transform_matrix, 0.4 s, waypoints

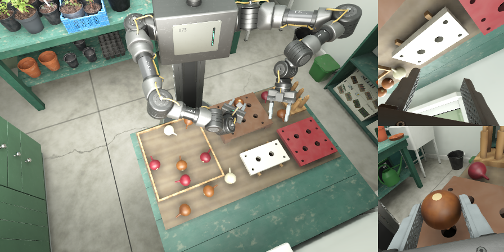R 365 180 118, -74 58 -35, 62 79 0, 51. L 515 308 196, 69 -15 -71, 55 75 37, 58. Base. Camera 963 -170 1068, -47 8 -88, 16 99 0
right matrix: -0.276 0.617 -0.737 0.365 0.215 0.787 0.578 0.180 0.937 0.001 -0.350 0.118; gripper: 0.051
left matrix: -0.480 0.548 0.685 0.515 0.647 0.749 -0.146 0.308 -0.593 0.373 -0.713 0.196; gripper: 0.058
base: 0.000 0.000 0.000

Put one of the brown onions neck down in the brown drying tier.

right matrix: -0.278 0.610 -0.742 0.364 0.213 0.793 0.571 0.182 0.937 0.001 -0.350 0.093; gripper: 0.043
left matrix: -0.480 0.548 0.686 0.514 0.647 0.749 -0.146 0.308 -0.593 0.374 -0.713 0.196
